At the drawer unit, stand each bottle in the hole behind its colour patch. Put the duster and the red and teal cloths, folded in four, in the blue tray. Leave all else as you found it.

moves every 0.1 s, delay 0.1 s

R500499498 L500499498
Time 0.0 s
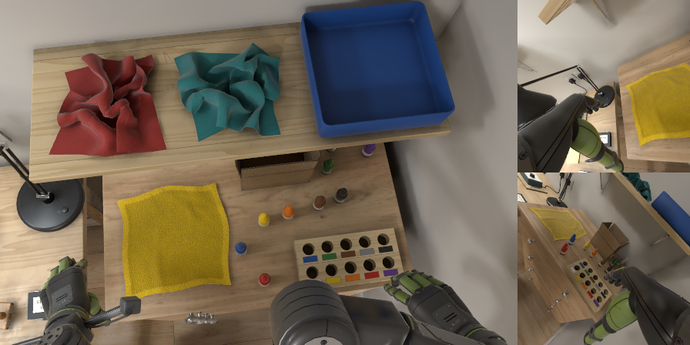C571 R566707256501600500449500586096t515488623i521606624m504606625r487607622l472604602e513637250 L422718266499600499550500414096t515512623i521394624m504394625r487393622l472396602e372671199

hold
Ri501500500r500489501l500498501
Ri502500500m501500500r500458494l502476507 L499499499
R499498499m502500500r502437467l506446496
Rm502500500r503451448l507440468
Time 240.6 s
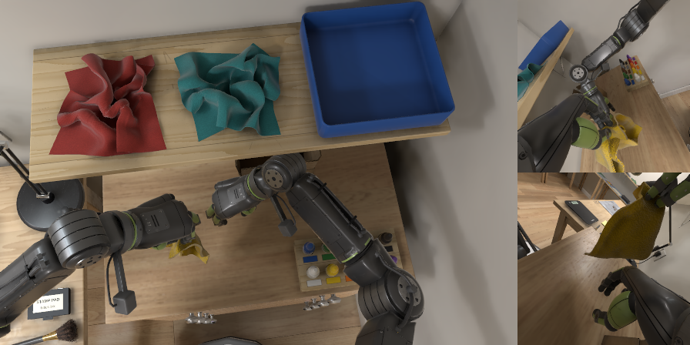C571 R486744309499600500403499475032t515523624i524571625m506571625r491540566l479540559e557704262 L463702289499600503410500457001t514461624i525447625m506443624r490457556l478458551e384686242

hold
hold
hold
hold
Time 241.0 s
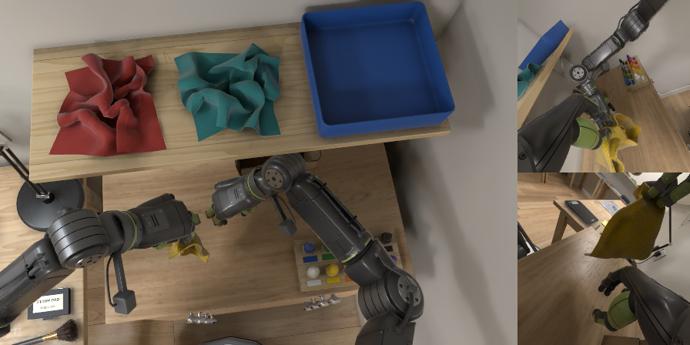C571 R486744309499600500403499475032t515523624i524571625m506571625r491540566l479540559e557704262 L463702289499600503410500457001t514461624i525447625m506443624r490457556l478458551e384686242

hold
hold
hold
hold
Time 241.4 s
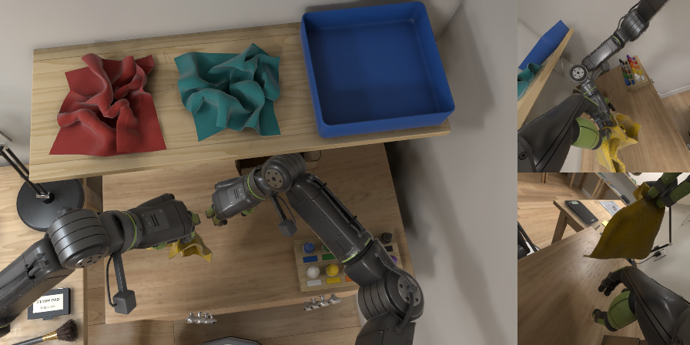C571 R486744309499600500403499475032t515523624i524571625m506571625r491540566l479540559e557704262 L463702289499600503410500457001t514461624i525447625m506443624r490457556l478458551e384686242

hold
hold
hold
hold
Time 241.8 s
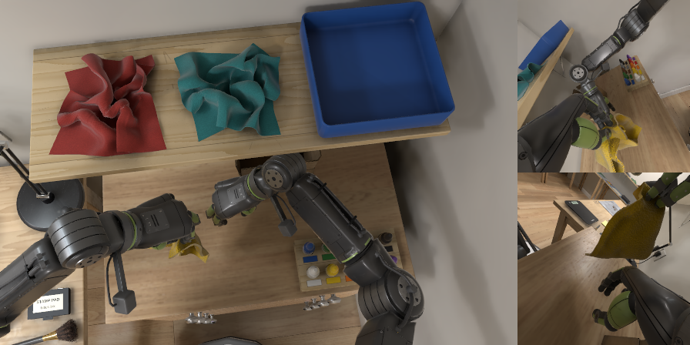C571 R486744309499600500403499475032t515523624i524571625m506571625r491540566l479540559e557704262 L463702289499600503410500457001t514461624i525447625m506443624r490457556l478458551e384686242

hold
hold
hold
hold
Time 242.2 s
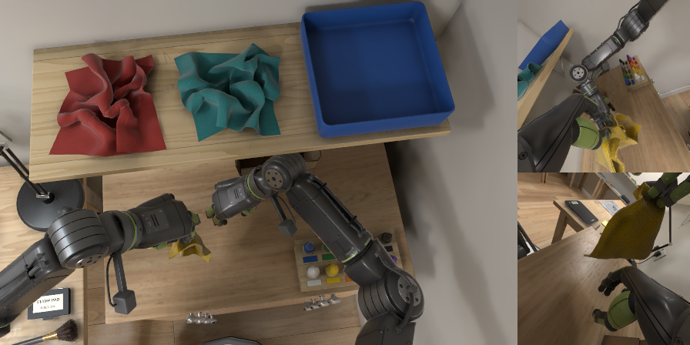C571 R486744309499600500403499475032t515523624i524571625m506571625r491540566l479540559e557704262 L463702289499600503410500457001t514461624i525447625m506443624r490457556l478458551e384686242

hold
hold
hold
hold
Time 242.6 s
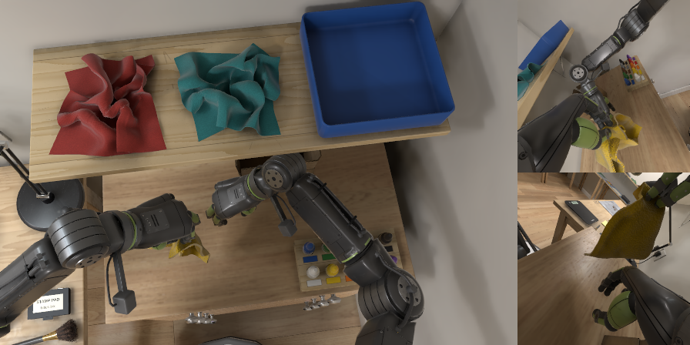C571 R486744309499600500403499475032t515523624i524571625m506571625r491540566l479540559e557704262 L463702289499600503410500457001t514461624i525447625m506443624r490457556l478458551e384686242

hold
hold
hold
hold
